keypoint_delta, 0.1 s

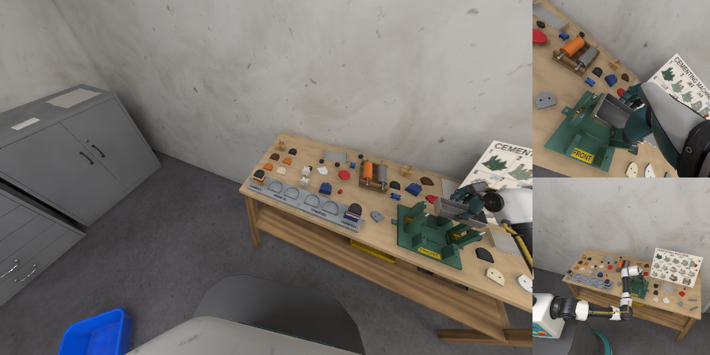R 613 505 297, 0 100 0, 43 0 90, 52, tips 15 14 124, 21 81 125, 4 81 126, -12 82 122, -28 78 109. Base. Camera 687, -1 76 65, 100 1 0

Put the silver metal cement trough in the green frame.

R502513498506500515495500487t500530493i500484498m500491498r500496499l500500500 B500500500
